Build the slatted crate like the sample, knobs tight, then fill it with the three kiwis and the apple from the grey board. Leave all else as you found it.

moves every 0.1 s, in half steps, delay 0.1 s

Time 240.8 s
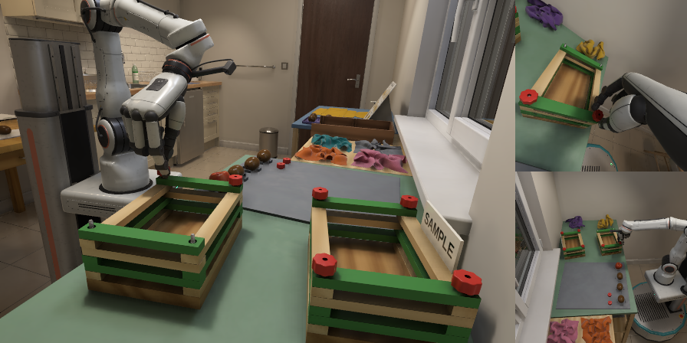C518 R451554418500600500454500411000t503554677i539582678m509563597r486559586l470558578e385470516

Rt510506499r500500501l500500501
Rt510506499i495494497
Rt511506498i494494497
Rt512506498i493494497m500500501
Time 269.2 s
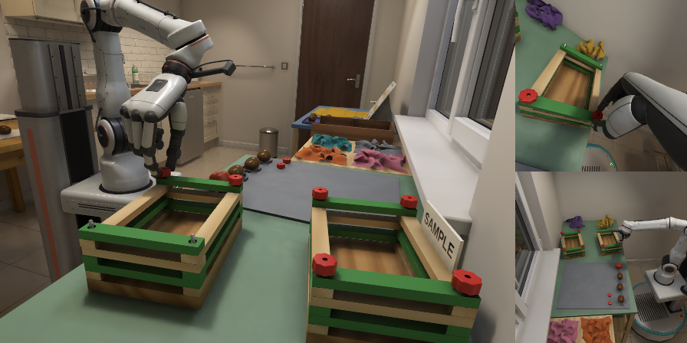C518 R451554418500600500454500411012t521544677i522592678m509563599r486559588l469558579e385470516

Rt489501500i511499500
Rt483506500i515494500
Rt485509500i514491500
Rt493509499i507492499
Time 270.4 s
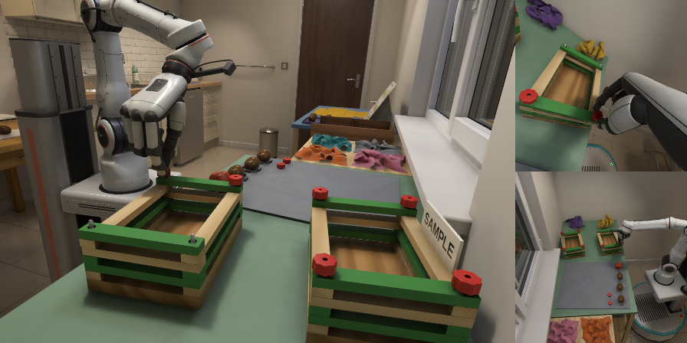C518 R451554418500600500454500411002t508551677i534585678m509563599r486559588l469558579e385470516

Rt513508497i492493497
Rt513510497i493492497
Rt511511496i495491497
Rt506500500i497501500
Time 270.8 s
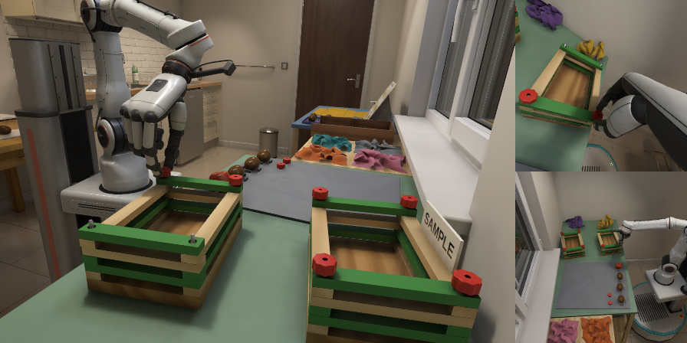C518 R451554418500600500454500411008t517546677i524589678m509563599r486559588l469558579e385470516

Rt503498499i498503500
Rt502497500i500505500
Rt498498499i502503499
Rt491500500i508501500
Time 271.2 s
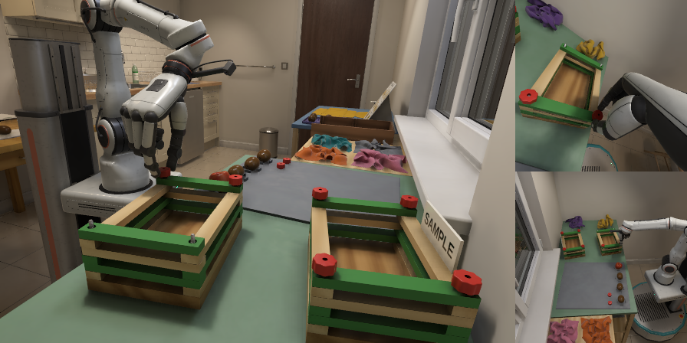C518 R451554418500600500454500411013t521543677i522593678m509563599r486559588l469558579e385470516

Rt485504500i514496500
Rt484508500i516492500
Rt490509500i510491500
Rt499510499i502491499
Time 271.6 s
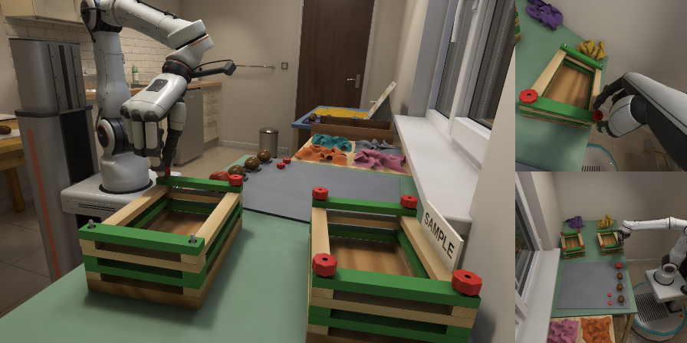C518 R451554418500600500454500411006t504548677i539588678m509563599r486559588l469558579e385470516

Rt506511499i495490498
Rt509511499i494489497
Rt510507500i495493498
Rt510506499
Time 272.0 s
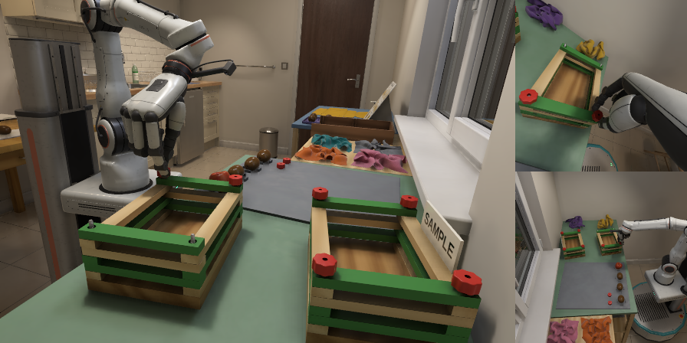C518 R451554418500600500454500411000t504554677i538582678m509563599r486559588l469558579e385470516

Rt511506498i495494497
Rt512506498i493494497
Rt513507498i492494497
Rt514508498i493493497
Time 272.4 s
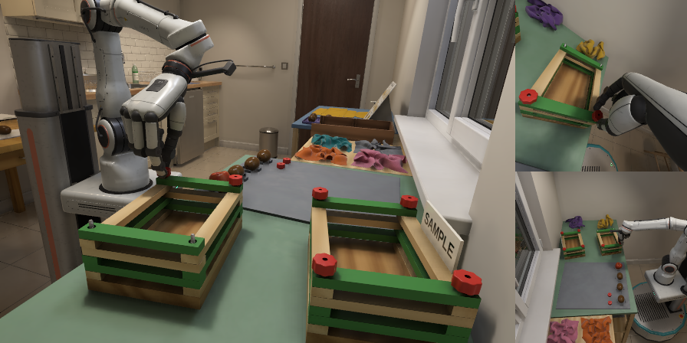C518 R451554418500600500454500411003t508550676i533586678m509563599r486559588l469558579e385470516

Rt514510497i494491497
Rt513511497i495490497
Ri496489497
Rt504500499i497501499
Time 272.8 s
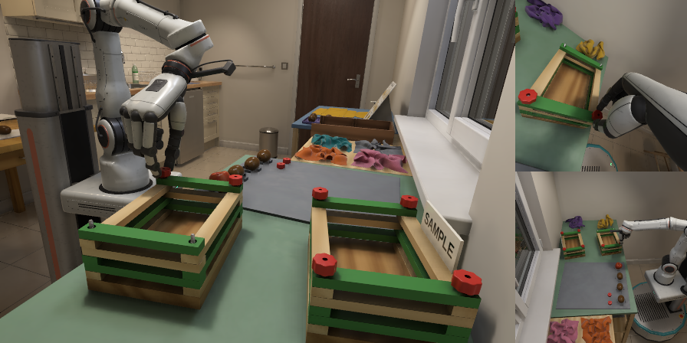C518 R451554418500600500454500411009t519546677i523590678m509563599r486559588l469558579e385470516

Rt502497499i499504499
Rt500497499i501504499
Rt495498500i506502500
Rt487502500i512498501
